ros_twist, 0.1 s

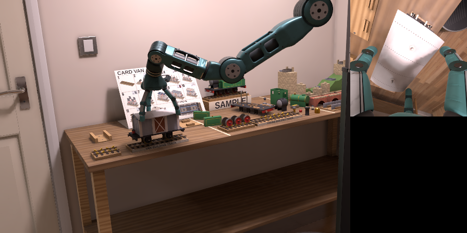R 655 5 133, 0 0 -100, -51 86 0, 148, tips 0 -83 152, 72 42 152, -72 42 152. Base. Camera 435 1319 436, 11 -97 -24, -99 -10 -7

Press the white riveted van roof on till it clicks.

twist: {linear: {x: 0.027, y: -0.047, z: 0.091}, angular: {x: 0.00, y: 0.00, z: 0.00}}
gripper: {position: 0.148}
thumb: {thumb_x: 0.000, thumb_y: 0.000, thumb_z: 0.000}
index: {index_x: 0.000, index_y: 0.000, index_z: 0.000}
middle: {middle_x: 0.000, middle_y: 0.000, middle_z: 0.000}
cmd_vel: {linear: {x: 0.000, y: 0.000}, angular: {z: 0.00}}
